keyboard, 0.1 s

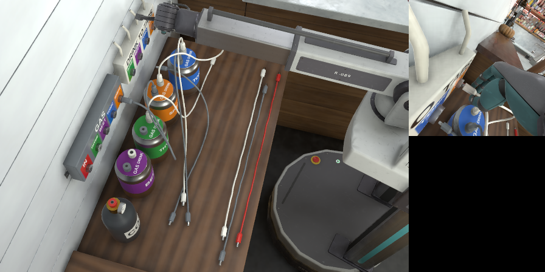R -134 1090 1052, -16 98 13, 20 -9 98, 12, tips 15 33 122, 24 62 123, 6 58 123, -9 32 78, -18 32 70. Base. Camera 2155, 0 87 49, 100 0 0

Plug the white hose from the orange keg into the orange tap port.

> middle 0 -1 0
